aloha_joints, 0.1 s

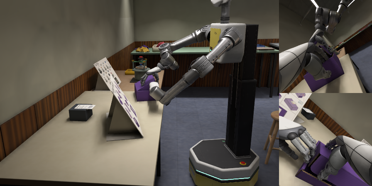R joints 66 27 -86 107 20 -87 102, 621 39 890, 15 0 -99, 99 -1 15, 100, tips 9 -5 134, 25 111 135, 6 111 135, -11 109 131. L joints 53 49 -94 72 14 58 42, 599 112 852, 0 -74 -68, 1 68 -74, 39, tips 14 -23 134, 25 -78 135, 6 -79 135, -11 -79 131. Torso joints 746. Base. Camera 846 1962 1385, -7 -96 -28, -100 8 -3
[0.926, 0.854, -1.636, 1.251, 0.247, 1.019, 0.734, 0.38, 0.014, -0.023, 0.134, 0.025, -0.078, 0.135, 0.006, -0.079, 0.135, -0.011, -0.079, 0.131, 1.144, 0.467, -1.504, 1.868, 0.347, -1.512, 1.774, 0.96, 0.009, -0.005, 0.134, 0.025, 0.111, 0.135, 0.006, 0.111, 0.135, -0.011, 0.109, 0.131, 0.746, 0.000, 0.000, 0.000]

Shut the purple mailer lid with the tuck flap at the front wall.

[0.927, 0.849, -1.648, 1.241, 0.242, 1.008, 0.740, 0.24, 0.014, -0.023, 0.134, 0.025, -0.078, 0.135, 0.006, -0.058, 0.129, -0.011, -0.079, 0.131, 1.131, 0.460, -1.519, 1.862, 0.309, -1.511, 1.789, 0.83, 0.010, -0.001, 0.135, 0.025, 0.108, 0.136, 0.006, 0.108, 0.135, -0.011, 0.109, 0.131, 0.745, 0.000, 0.000, 0.000]
